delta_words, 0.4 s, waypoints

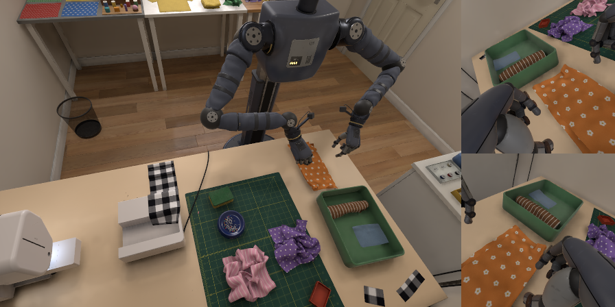R 401 837 594, 27 95 14, 46 0 -89, 25, tips 15 19 125, 15 74 126, 7 44 74, -10 40 66, -22 39 59. L 575 839 653, -30 95 -1, -2 1 100, 26, tips 15 -19 124, 15 -75 125, 6 -44 74, -10 -40 66, -21 -40 60. Base. Camera 1677, 6 81 58, 100 -8 0

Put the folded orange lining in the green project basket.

R right 14 down 40 away 7 tipaway 1 cw 10 tipright 1 close 1t501499500i500500500m500500499r500500499l500500500 L left 25 down 45 near 21 ccw 13 tipleft 2 close 1t500500500i500500500m500500499r500500500l500500500 B500500500
